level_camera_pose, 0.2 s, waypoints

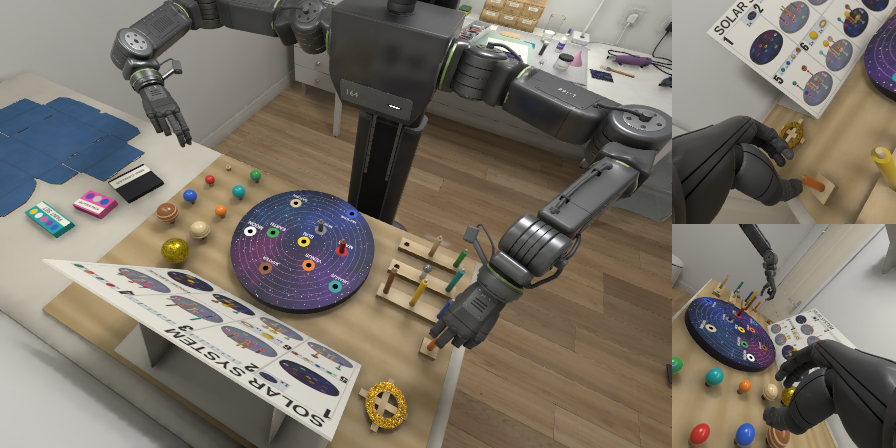R -321 476 601, 19 95 -26, 56 -33 -76, 30, tips 13 18 104, 20 60 105, 5 61 105, -8 34 55, -18 33 50. L 220 530 195, -2 100 -1, 72 2 69, 23, tips 12 -22 105, 19 -57 105, 5 -57 106, -8 -33 56, -18 -33 50. Base. Camera 1488, 5 79 61, 100 -6 0
R420619400519595474556467424030t500500500i500500500m500500500r500500500l500500500 L555633299498600499572502569023t500500500i500500500m500500500r500500500l500500500 B500500500

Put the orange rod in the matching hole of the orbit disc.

Ri501500501l500500501 L555637298498600498572502569023i500501500
